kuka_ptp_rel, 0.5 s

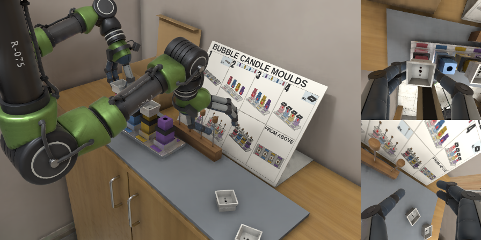R joints 8 -5 114 11 -96 47, 529 -303 172, 58 -38 -72, 31 -71 63, 63, tips 0 -41 145, 12 39 146, -12 40 147. L joints -8 13 90 40 -99 101, 536 90 142, -1 0 -100, -8 -100 0, 37, tips 0 26 145, 12 -28 147, -12 -28 147. Torso joints 837. Base. Camera -137 -716 678, 65 53 -54, 65 -76 3

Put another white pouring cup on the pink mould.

R: PTP_REL {A1 0.15, A2 -0.04, A3 0.02, A4 0.04, A5 0.01, A6 -0.14}
R: GRIP(63.6)
L: PTP_REL {A1 -0.43, A2 -0.16, A3 0.15, A4 -1.05, A5 0.71, A6 0.64}
L: GRIP(21.5)
L: SET_thumb({thumb_x 0.0, thumb_y 0.4, thumb_z -0.2})
L: SET_index({index_x 0.0, index_y -1.0, index_z 0.0})
L: SET_middle({middle_x 0.0, middle_y -1.0, middle_z 0.0})
